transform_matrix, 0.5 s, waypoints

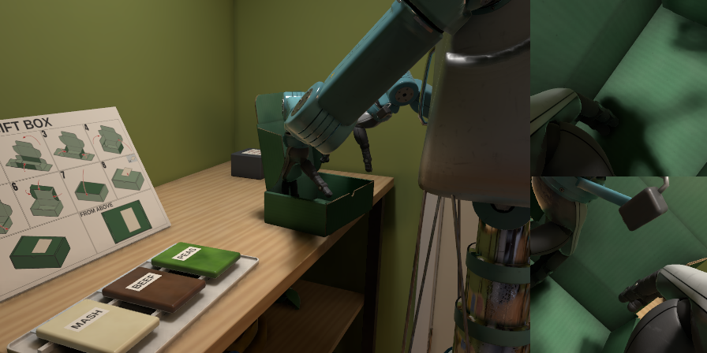R 387 -102 926, 7 0 -100, 100 4 7, 96, tips 15 -12 123, 22 107 124, 4 106 125. L 404 30 851, -58 10 -81, -79 14 59, 96, tips 16 12 123, 21 -106 124, 4 -106 125. Base. Camera -160 946 1181, 59 -77 -24, -80 -61 0
right matrix: -0.043 0.997 0.066 0.387 0.999 0.043 0.002 -0.102 -0.001 0.066 -0.998 0.926; gripper: 0.096; thumb: 0.015 -0.012 0.123; index: 0.022 0.107 0.124; middle: 0.004 0.106 0.125
left matrix: -0.173 -0.795 -0.582 0.404 -0.985 0.144 0.096 0.030 0.007 0.589 -0.808 0.851; gripper: 0.096; thumb: 0.016 0.012 0.123; index: 0.021 -0.106 0.124; middle: 0.004 -0.106 0.125
base: 0.000 0.000 0.000

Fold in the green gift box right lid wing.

right matrix: -0.343 0.930 -0.130 0.364 0.939 0.340 -0.047 -0.170 0.001 -0.139 -0.990 0.936; thumb: 0.015 -0.011 0.123; index: 0.021 0.107 0.124; middle: 0.004 0.107 0.126
left matrix: -0.174 -0.773 -0.610 0.408 -0.985 0.142 0.101 0.025 0.008 0.618 -0.786 0.861; middle: 0.003 -0.132 0.117
